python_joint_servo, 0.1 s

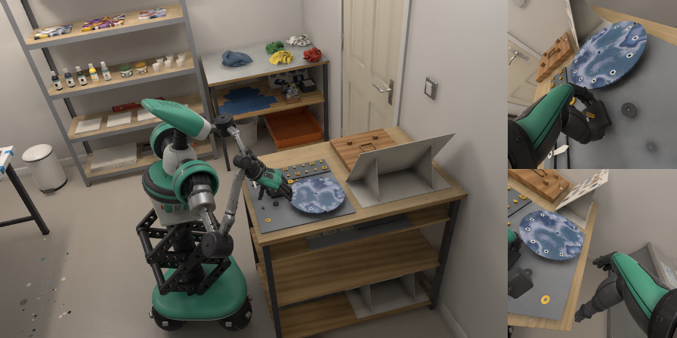R joints -11 66 76 135 -103 114 -141, 331 -433 181, 0 1 -100, 91 -43 0, 96, tips 15 -12 123, 21 106 124, 4 106 125, -13 107 122, -28 104 102. L joints 112 -15 -92 85 61 -87 90, 422 -247 34, 0 0 -100, -98 20 0, 50, tips 15 -13 125, 24 -78 126, 6 -78 126, -10 -41 58, -21 -39 53. Torso joints 158. Base. Camera -164 -1592 1246, 28 76 -59, 90 -42 -12
right.servo_j([-0.188, 1.158, 1.327, 2.363, -1.790, 1.995, -2.463])
right.gripper.move(0.096)
right.move_thumb(0.015, -0.012, 0.123)
right.move_index(0.021, 0.106, 0.124)
right.move_middle(0.004, 0.106, 0.125)
right.move_ring(-0.013, 0.107, 0.122)
right.move_little(-0.028, 0.104, 0.102)
left.servo_j([1.948, -0.263, -1.598, 1.483, 1.065, -1.513, 1.576])
left.gripper.move(0.050)
left.move_thumb(0.015, -0.013, 0.125)
left.move_index(0.024, -0.078, 0.126)
left.move_middle(0.006, -0.078, 0.126)
left.move_ring(-0.010, -0.041, 0.058)
left.move_little(-0.021, -0.039, 0.053)
torso.move(0.158)
base.move(0.000, 0.000, 0.000)

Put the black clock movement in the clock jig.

left.servo_j([1.985, -0.263, -1.539, 1.468, 1.097, -1.553, 1.539])
left.gripper.move(0.036)
left.move_thumb(0.017, -0.040, 0.120)
left.move_index(0.023, -0.064, 0.123)
left.move_middle(0.006, -0.064, 0.122)
left.move_ring(-0.010, -0.042, 0.056)
left.move_little(-0.021, -0.040, 0.052)
